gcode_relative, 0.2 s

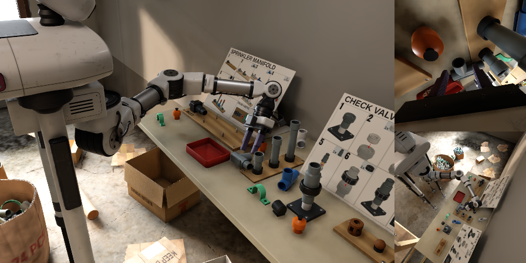R 742 -49 46, -54 -21 -81, -8 -95 30, 57. Base. Camera 38 -832 664, 47 75 -47, 85 -52 1

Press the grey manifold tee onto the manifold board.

G91 G1 X-6.3 Y-2.0 Z-12.7 A-0.5 B0.2 C-0.6 S56.2
